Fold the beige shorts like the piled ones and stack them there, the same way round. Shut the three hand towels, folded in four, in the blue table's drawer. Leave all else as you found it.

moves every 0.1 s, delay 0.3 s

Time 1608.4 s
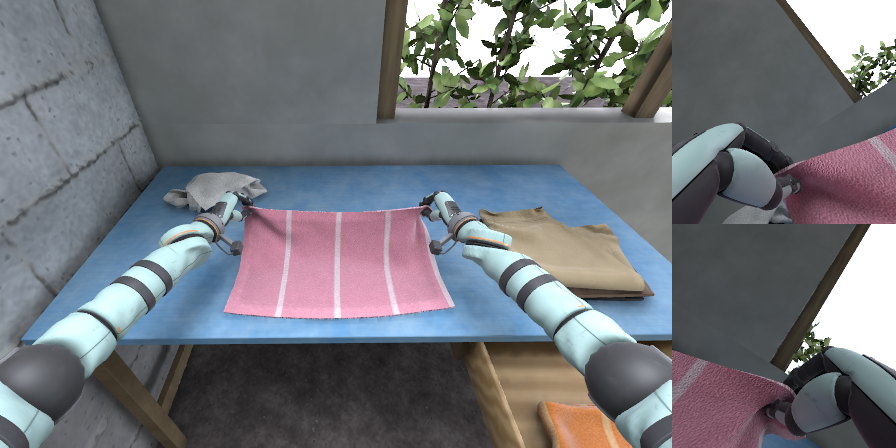C538 R552613406467567567500429571000t515535603i517542604m503539606e581588289 L447613407535567566499571429000t514463603i519453606m505456604e414589291 E500532

hold
hold
hold
hold
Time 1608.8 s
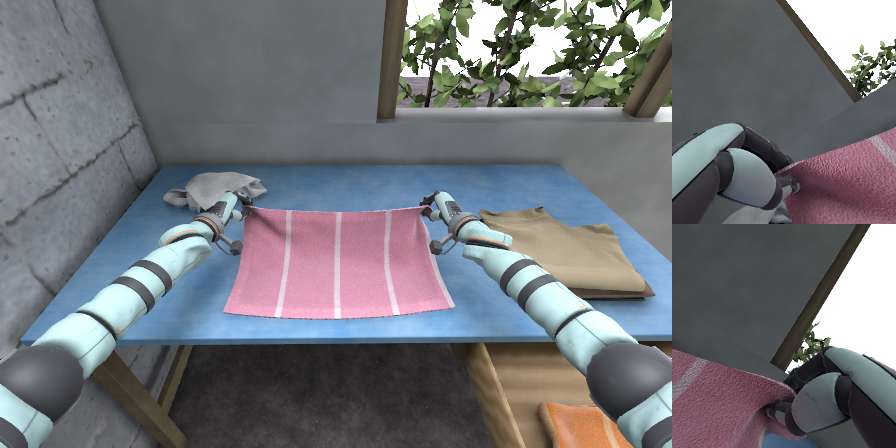C538 R552613406467566567500429571000t515535603i517542604m503539606e581588290 L447613407535566566499571429000t514463603i519453606m505456604e414589292 E500532

hold
hold
hold
R500501497 L500501497
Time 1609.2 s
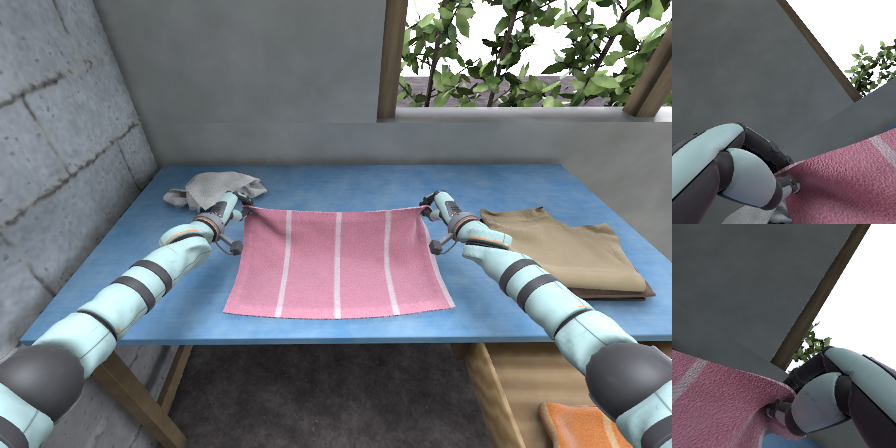C538 R552613406467567567500429571000t515535603i517542604m503539606e581588289 L447613407535566566499571429000t514463603i519453606m505456604e414589291 E500532

R500505495 L500505495
R501508493499500500500 L500509493
R501510491 L500511491499500500500
R501510489 L500510489
